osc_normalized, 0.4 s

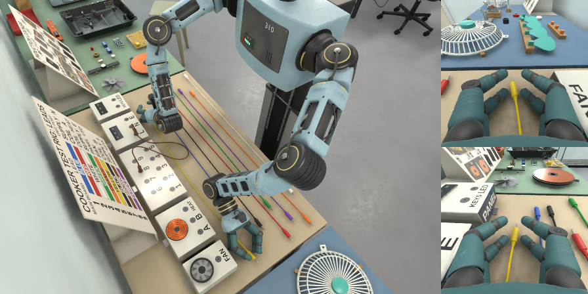R 415 -288 27, 7 -90 -43, -100 -8 0, 20, tips 19 -18 131, 19 18 131, -19 18 131, -19 -18 131. L 405 411 27, 2 91 -42, 100 -3 0, 20, tips 18 18 131, 19 -18 131, -19 -18 131, -19 18 131. Base. Camera 664 572 912, -36 -48 -80, -83 55 4

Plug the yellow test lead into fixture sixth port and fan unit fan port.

[0.000, 0.000, 0.000, 0.000, 0.000, 0.000, 0.80, 0.000, 0.028, 0.000, 0.000, -0.032, 0.000, 0.000, -0.030, 0.001, 0.000, 0.033, -0.001, 0.001, 0.002, 0.000, 0.000, 0.000, 0.000, 0.80, 0.000, -0.028, 0.000, 0.000, 0.034, 0.000, 0.000, 0.031, 0.001, 0.000, -0.030, 0.002, 0.000, 0.000, 0.000]
